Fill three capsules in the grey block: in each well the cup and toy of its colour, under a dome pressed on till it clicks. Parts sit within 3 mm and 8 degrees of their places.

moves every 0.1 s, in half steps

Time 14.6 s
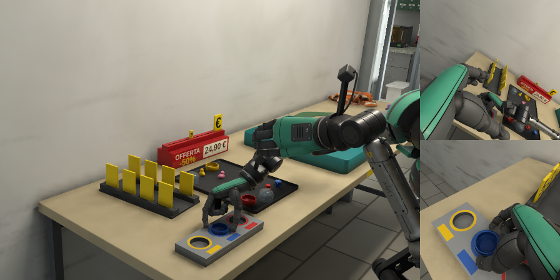C519 R512652517491582444401500517039t514509625i515584626m506544569r490541561l478540555e595619607 L541576483506543590600494496096t515512623i521394624m504394625r487393622l472396602e610622413

Rt501499500m500500505r500500502l501498503
Rt501501500l501499502
Rr500500502l500500502
R500490500r499500502
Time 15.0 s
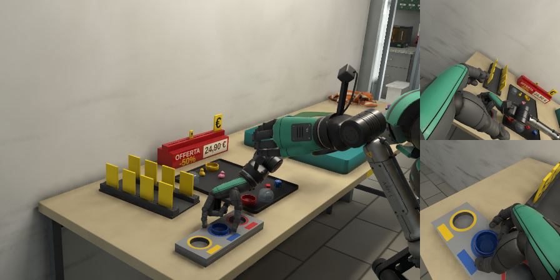C519 R512652517491582444401500517041t515509625i515585626m506544574r490541563l479539559e595619607 L541576483506543590600494496096t515512623i521394624m504394625r487393622l472396602e610622413

R500476500i500499500l500500501
R504456511r500500502
R514444529
R523444558r500499501
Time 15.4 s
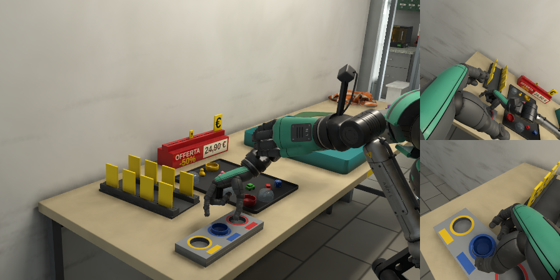C519 R513643520490582444401500517040t515509625i515585626m506544574r490541565l479539560e595616609 L541576483506543590600494496096t515512623i521394624m504394625r487393622l472396602e610622413

R535458583502498499500r500499501e544466571
R543476601e561462581
R545488607502498499500
R545496607502498499500
